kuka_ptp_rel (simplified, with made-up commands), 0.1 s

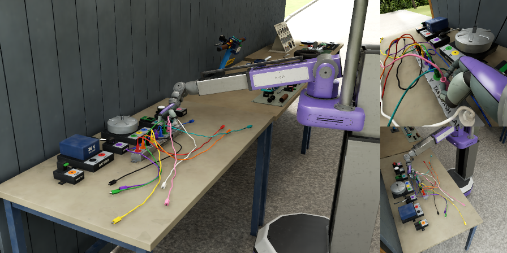R joints -1 76 239 50 -70 -27, 756 182 50, -42 54 -73, 86 49 -14, 0, tips 18 35 105, 19 58 103, 7 32 69, -8 28 63, -17 31 55. Torso joints 693. Base. Camera 108 1967 805, 27 -89 -37, -96 -29 1

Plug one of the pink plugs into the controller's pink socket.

GRIP(0.4)
SET_thumb({thumb_x 0.8, thumb_y 3.0, thumb_z -2.3})
SET_index({index_x 0.5, index_y -2.4, index_z -2.0})
SET_ring({ring_x -0.3, ring_y 1.2, ring_z 1.3})
SET_little({little_x 0.4, little_y -0.1, little_z 1.3})
